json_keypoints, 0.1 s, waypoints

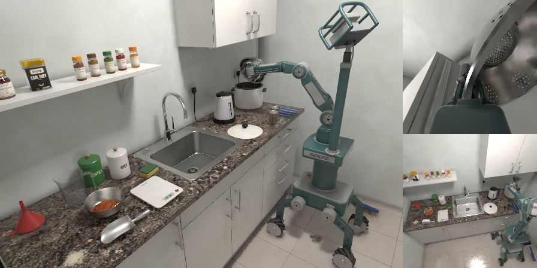R 630 -139 1314, 18 -97 15, 65 0 -76, 4. Base. Camera -421 1785 1704, 61 -67 -42, -76 -64 -7
{"arm": {"points": [608.4, -22.6, 1296.3, 621.7, -139.4, 1323.3, 637.4, -139.4, 1304.7]}, "base": [0.0, 0.0, 0.000]}

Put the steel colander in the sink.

{"arm": {"points": [535.2, -29.8, 1334.3, 551.2, -149.0, 1341.3, 564.7, -146.3, 1326.8]}, "base": [-0.1, -0.1, 0.000]}
